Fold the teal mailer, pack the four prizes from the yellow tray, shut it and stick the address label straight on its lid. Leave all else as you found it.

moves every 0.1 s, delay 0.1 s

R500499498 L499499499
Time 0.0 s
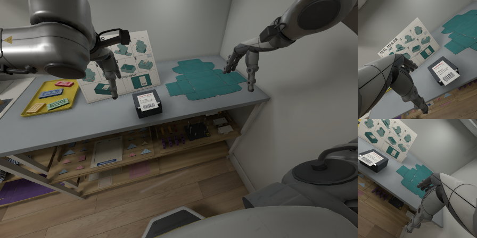C548 R550561349500600500468500595104t509490633i525612635m507613635r489613631e636543304 L448565345500600500532500405104t509510633i525388635m507387635r489387631e375524283 E481548

R500498498 L499498499
R499494499e499496502 L500494498e500496501
R499489499e499491502 L500490498e500491501
R500485498e499486501 L499485498e500487501
R500481498e500482501 L499481499e500483501
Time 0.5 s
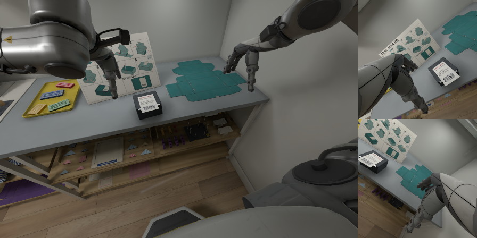C548 R550561349500600500468500595104t509490633i525612635m507613635r489613631e636543304 L448565345500600500532500405104t509510633i525388635m507387635r489387631e375524283 E481548

R499476499e499478501 L499477499e500479501
R499473499e498476502 L500473499e501476500
R500474498e498478502 L500474498e501478500
R500477498e499481502 L499477498e500480500
R500479499e499481502 L499479499e500481501
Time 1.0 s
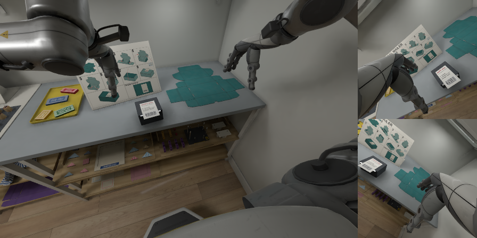C548 R550559349500600500468500595104t509490633i525612635m507613635r489613631e636542304 L448563345500600500532500405104t509510633i525388635m507387635r489387631e375523283 E481548

R499477499e499479502 L499477499e500479501
R499476498e499478501 L500476498e500479501
R500478498e499479501 L500478498e500480501
R500478498e500480501 L499479498e500480501
R500477499e499479502 L499478499e500479500
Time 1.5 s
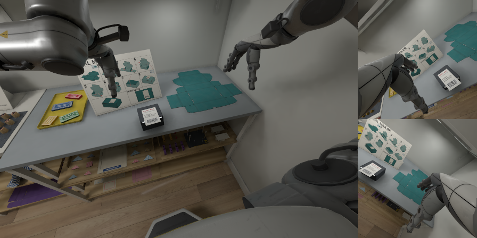C548 R550560349500600500468500595104t509490633i525612635m507613635r489613631e636542304 L448563345500600500532500405104t509510633i525388635m507387635r489387631e375523283 E481548

R499478499e499480502 L499478499e500480500
R499480498e499482502 L499479498e500482501
R500479498e500480501 L499478498e500480501
R500477498e500479501 L500478498e500479501
R500476498e499478502 L500476498e501478501
